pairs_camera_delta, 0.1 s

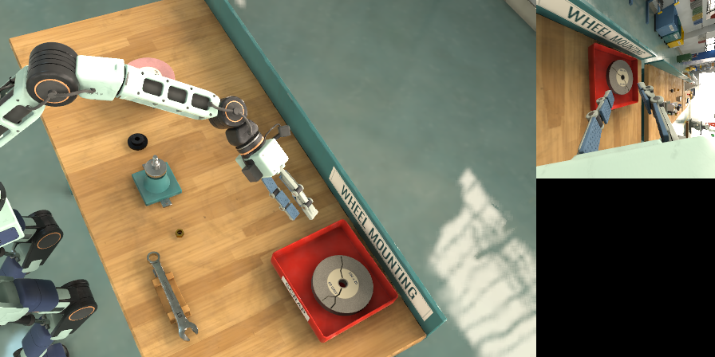R 72 72 1339, 57 75 34, 58 -7 -81, 55. Camera 1324, 13 -54 -83

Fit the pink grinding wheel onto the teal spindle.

position x=-39 y=-36 z=+11 rotation rx=-0.7 ry=+0.8 rz=-3.0
